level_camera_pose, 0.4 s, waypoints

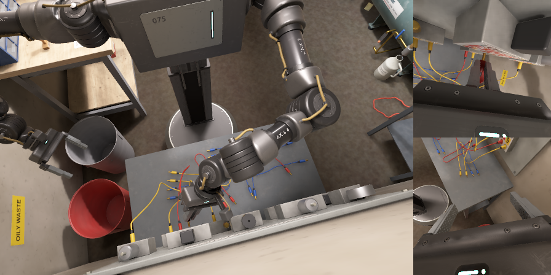R -485 788 202, 67 67 -31, -9 -34 -94, 110. L -82 738 17, -41 76 -50, -80 -56 -19, 10. Base. Camera 1078, -4 94 33, 100 4 0
R379697301567567469491466406110 L480685254459576450420444481010 B500500500

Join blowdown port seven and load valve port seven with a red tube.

L481685251460576449419444480000
